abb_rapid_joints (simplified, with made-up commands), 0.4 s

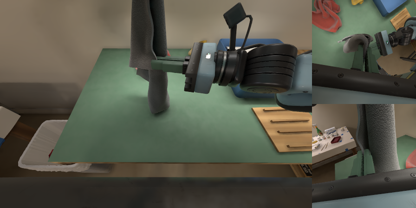R joints 118 52 -81 133 57 -17 34, 451 -3 232, 31 94 -14, 95 -32 0, 3. L joints 154 25 -69 87 113 -92 27, 479 35 412, 24 -46 -85, -75 -64 13, 6. Torso joints 312. Base. Head 0 55. Camera 216 0 401, 57 0 -82, 0 -100 0
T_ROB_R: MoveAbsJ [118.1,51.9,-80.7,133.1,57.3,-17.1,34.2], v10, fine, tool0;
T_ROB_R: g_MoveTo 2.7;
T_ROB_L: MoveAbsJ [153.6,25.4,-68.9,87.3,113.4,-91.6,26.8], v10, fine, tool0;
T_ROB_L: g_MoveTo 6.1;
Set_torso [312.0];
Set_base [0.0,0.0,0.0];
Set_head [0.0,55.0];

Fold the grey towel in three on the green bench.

T_ROB_R: MoveAbsJ [136.6,54.3,-97.7,130.9,91.1,-9.8,7.4], v200, fine, tool0;
T_ROB_R: g_MoveTo 0.0;
T_ROB_L: MoveAbsJ [152.0,26.1,-67.9,86.7,114.4,-92.0,22.7], v20, fine, tool0;
T_ROB_L: g_MoveTo 5.4;
Set_base [0.1,-0.2,0.0];
Set_head [-0.1,55.0];
